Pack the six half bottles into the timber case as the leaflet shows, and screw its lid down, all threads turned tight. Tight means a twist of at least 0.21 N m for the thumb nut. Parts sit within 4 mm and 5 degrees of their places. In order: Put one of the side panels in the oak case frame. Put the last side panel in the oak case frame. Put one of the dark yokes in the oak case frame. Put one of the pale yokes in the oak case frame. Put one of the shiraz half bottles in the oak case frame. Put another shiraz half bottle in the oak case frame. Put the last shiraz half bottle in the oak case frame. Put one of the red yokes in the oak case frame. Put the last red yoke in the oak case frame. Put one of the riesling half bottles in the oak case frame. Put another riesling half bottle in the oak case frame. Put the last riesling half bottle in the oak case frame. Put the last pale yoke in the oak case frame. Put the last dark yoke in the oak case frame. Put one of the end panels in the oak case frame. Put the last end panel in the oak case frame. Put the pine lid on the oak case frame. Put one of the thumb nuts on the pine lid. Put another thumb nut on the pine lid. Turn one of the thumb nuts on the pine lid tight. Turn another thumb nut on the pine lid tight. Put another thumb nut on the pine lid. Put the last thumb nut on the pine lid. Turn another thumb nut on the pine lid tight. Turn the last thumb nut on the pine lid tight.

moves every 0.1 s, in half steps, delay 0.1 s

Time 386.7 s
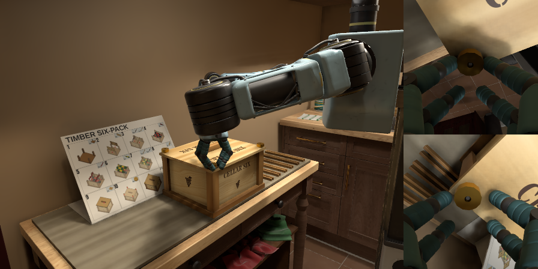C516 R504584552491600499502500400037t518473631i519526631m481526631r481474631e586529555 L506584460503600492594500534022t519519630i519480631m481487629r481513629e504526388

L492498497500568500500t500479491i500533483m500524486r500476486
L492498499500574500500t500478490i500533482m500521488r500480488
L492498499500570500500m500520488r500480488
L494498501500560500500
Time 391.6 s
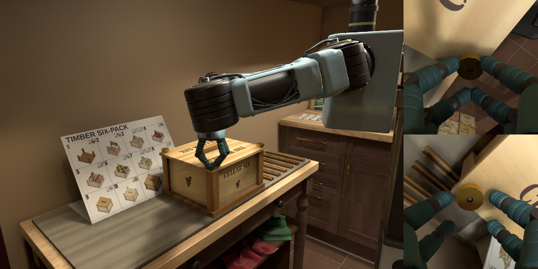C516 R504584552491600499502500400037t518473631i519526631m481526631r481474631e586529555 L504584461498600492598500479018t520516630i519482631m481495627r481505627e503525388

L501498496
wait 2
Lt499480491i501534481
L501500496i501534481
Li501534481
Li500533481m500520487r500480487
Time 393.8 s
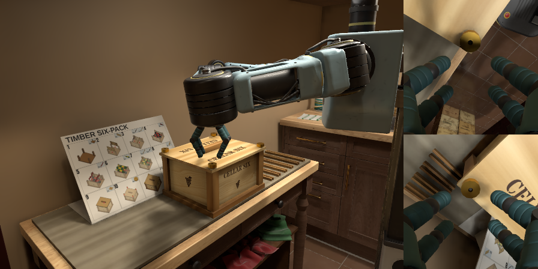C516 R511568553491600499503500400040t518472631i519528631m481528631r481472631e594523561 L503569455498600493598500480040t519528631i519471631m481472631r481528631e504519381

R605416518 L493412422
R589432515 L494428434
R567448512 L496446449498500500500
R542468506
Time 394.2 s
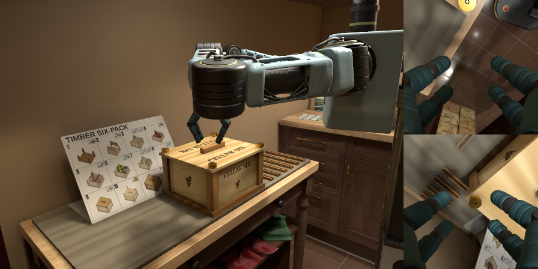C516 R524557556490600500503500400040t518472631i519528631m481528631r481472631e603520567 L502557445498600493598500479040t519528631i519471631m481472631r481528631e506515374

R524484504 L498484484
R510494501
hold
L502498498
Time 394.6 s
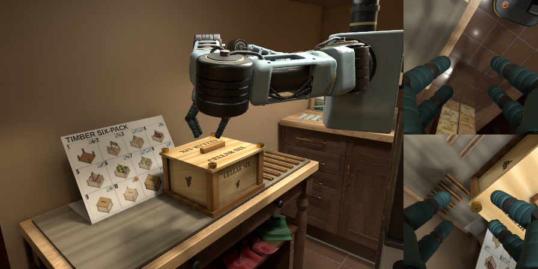C516 R529553557491600499503500400040t518472631i519528631m481528631r481472631e607519568 L501553441498600492598500479040t519528631i519471631m481472631r481528631e507513371

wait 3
R502500500
R504500503
hold
hold
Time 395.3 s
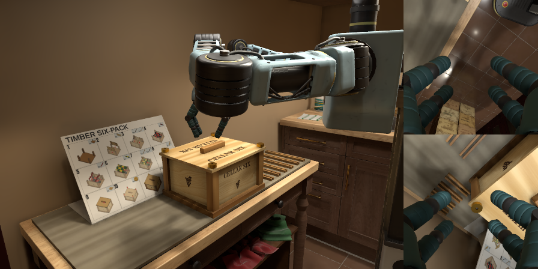C516 R529553557491600499503500400040t518472631i519528631m481528631r481472631e607519568 L501553441498600492598500479040t519528631i519471631m481472631r481528631e507513371

hold
hold
hold
hold
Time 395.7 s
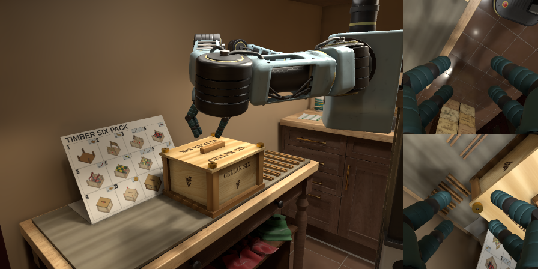C516 R530553557491600499503500400040t518472631i519528631m481528631r481472631e607519568 L501553441498600492598500479040t519528631i519471631m481472631r481528631e507513371

hold
hold
hold
hold
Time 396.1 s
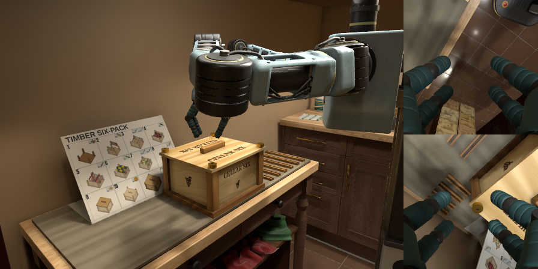C516 R530553557491600499503500400040t518472631i519528631m481528631r481472631e607519568 L501553441498600492598500479040t519528631i519471631m481472631r481528631e507513371

done
